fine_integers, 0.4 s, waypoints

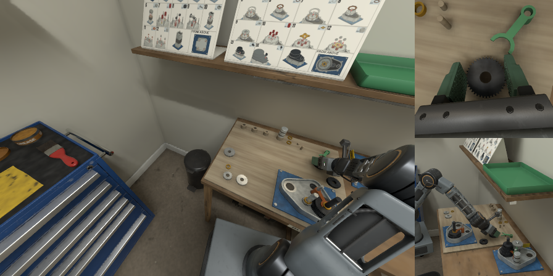R 545 -243 840, 70 11 -71, 16 -99 0, 56. Base. Camera 18 188 1408, 67 19 -72, 28 -96 0
54461,-24293,84048,-28353,-2195,-11783,5642,0,0,0

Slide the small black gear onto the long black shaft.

49324,-22937,89334,-27700,-4084,-11505,4681,10,0,1
